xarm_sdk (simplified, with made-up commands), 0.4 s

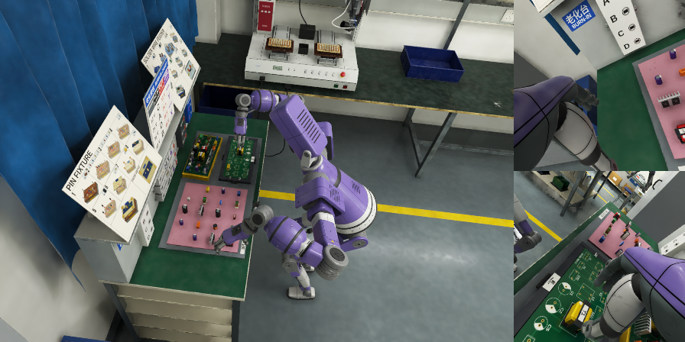R 449 -309 116, 5 2 -100, 0 100 2, 54, tips 15 13 125, 24 81 126, 6 81 126, -10 40 66. L 420 380 197, 0 0 -100, -97 -26 0, 96, tips 15 12 123, 21 -106 124, 4 -106 125, -13 -107 122. Base. Camera 339 1155 1480, 1 -68 -73, -100 -7 6
right.set_servo_cartesian([449.3, -309.2, 116.3, 178.8, 2.9, -179.9])
right.set_gripper_position(474)
right.move_thumb(15.2, 12.6, 124.6)
right.move_index(24.2, 80.8, 125.8)
right.move_middle(6.1, 81.4, 125.6)
right.move_ring(-10.0, 40.3, 66.0)
left.set_servo_cartesian([419.9, 380.2, 196.8, -179.9, -0.2, -75.0])
left.set_gripper_position(850)
left.move_thumb(15.0, 12.0, 123.1)
left.move_index(21.1, -105.7, 124.2)
left.move_middle(4.0, -106.2, 125.3)
left.move_ring(-12.6, -106.9, 121.5)
base.move(0.0, 0.0, 0.0)

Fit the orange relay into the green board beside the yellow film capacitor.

right.set_servo_cartesian([449.3, -309.1, 115.8, 178.8, 2.9, -179.8])
right.set_gripper_position(475)
right.move_thumb(15.3, 12.5, 124.5)
right.move_index(24.2, 80.5, 125.8)
right.move_middle(6.1, 81.5, 125.6)
right.move_ring(-10.0, 40.6, 65.9)
left.set_servo_cartesian([420.0, 380.1, 196.8, -179.9, -0.2, -75.0])
base.move(-1.0, 5.3, 0.0)
